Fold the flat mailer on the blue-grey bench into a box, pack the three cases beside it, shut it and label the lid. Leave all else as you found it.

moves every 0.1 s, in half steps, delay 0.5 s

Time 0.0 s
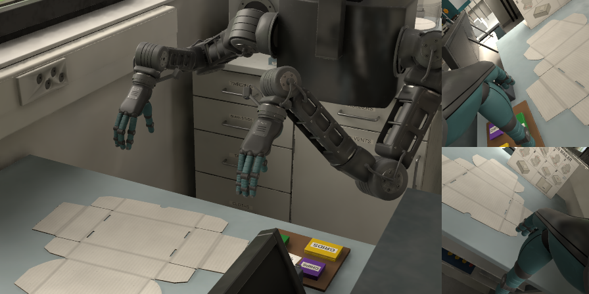C526 R442685644500600500454499411096t515488623i521606624m504606625r487607622e487663745 L515676566500600501547499588096t515512623i521394624m504394625r487393622e594689589

hold
Lm500502500
Li498500500m500519499r500511501
Li496500500m500544485r500542494
Li495500500m502555462r502563467
Lm502540457r503550448
Li498500500m502517470r502522456
Lm501504487r501502478
Lm500501494r500500492
Lm500500495
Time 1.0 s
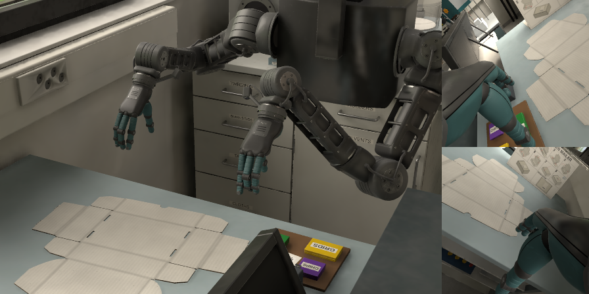C526 R442685644500600500454499411096t515488623i521606624m504606625r487607622e487663745 L515676566500600501547499588080t515512623i517394624m504440609r488438613e594689589

Rm500498500 Lr500500498
Ri498500500m500481499r500489501
Ri496500500m500456485r500458494
Ri495500500m502445462r502437467
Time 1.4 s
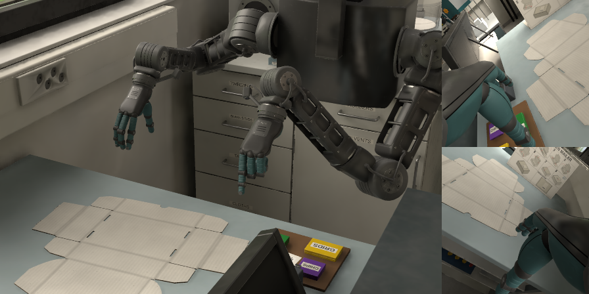C526 R442685644500600499454499411096t515488623i521606624m504606625r487607622e487663745 L515676566500600501547499588072t515512623i515395624m506457578r490460568e594689589

Rm502460457r503450448
Ri498500500m502483470r502479458
Rm501496487r501496480
Rm500499494r500499493
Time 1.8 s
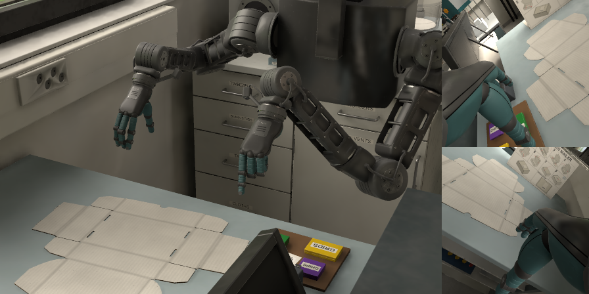C526 R442685644500600499454499411091t515488623i519605624m504583622r487589622e487663745 L515676566500600501547499588072t515512623i515394624m506456574r490460566e594689589

Rm500500495r500500495
Rr500501496 B500501495
B500504483
B500508468
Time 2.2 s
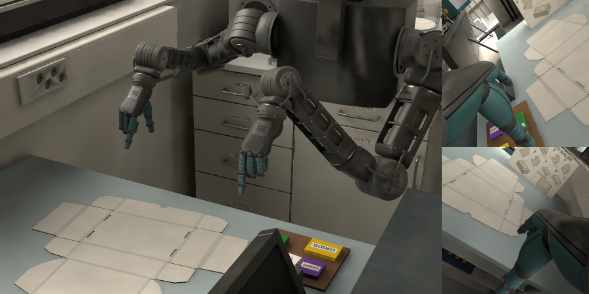C526 R442685644500600499454499411072t515488623i516605624m506544579r490540571e487663745 L515676566500600501547499588072t515512623i515394624m506456574r490460566e594689589

B500512453
B499514441
B498516433
B498517430
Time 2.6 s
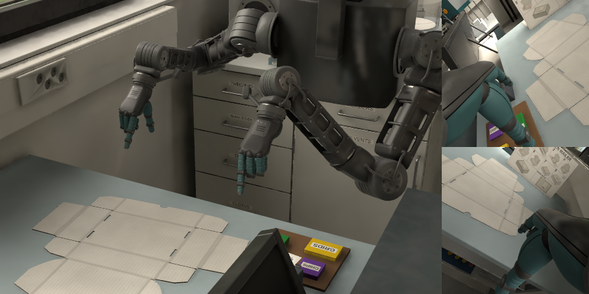C526 R442685646499600499452499412072t515488623i515606624m506544574r490540566e489663747 L514676567500600501549499587072t515512623i515394624m506456574r490460566e593689589

B497517432
B496515438
B497512447
B497508460
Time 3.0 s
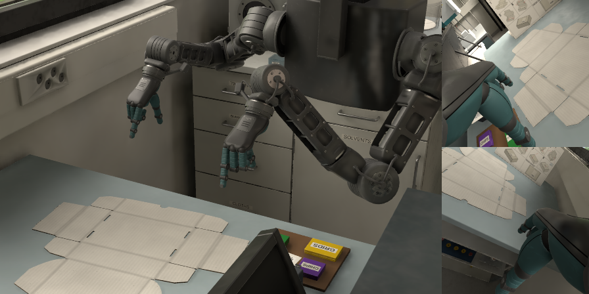C526 R448685670499600500436499423072t515488623i515606624m506544574r490540566e510663758 L503676578500600501565499576072t515512623i515394624m506456574r490460566e586689585

B498505476
hold
hold
hold
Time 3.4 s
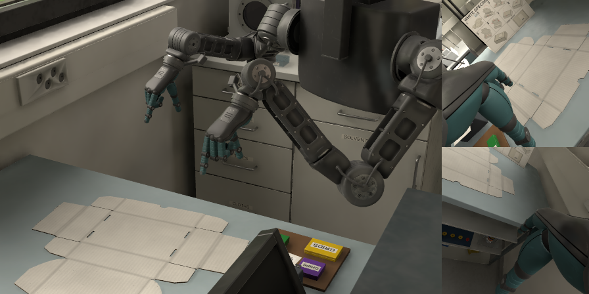C526 R457685689499600500424499435072t515488623i515606624m506544574r490540566e535663767 L496676589501600500576499565072t515512623i515394624m506456574r490460566e578689583

hold
hold
hold
hold
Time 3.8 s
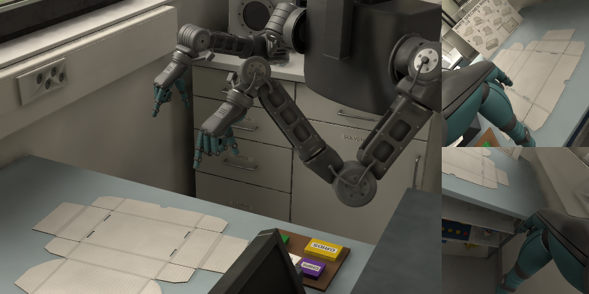C526 R459685694499600500422499438072t515488623i515606624m506544574r490540566e541663768 L494676592500600500579499562072t515512623i515394624m506456574r490460566e576689582

Re501526486
Re502546472
Re502552466
Re502550464
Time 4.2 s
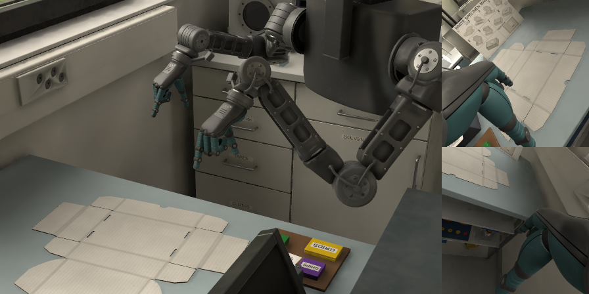C526 R459685694499600500422499438072t515488623i515606624m506544574r490540566e541663768 L494676592500600501579499562072t515512623i515394624m506456574r490460566e576689583

R500500500e500548462
R493500482500496500500e480530473 L495508484500494500500e503496480
R484502459500492500500 L490518459500488500500e505488452
R472504432500488500500 L480526429500480500500e508484435
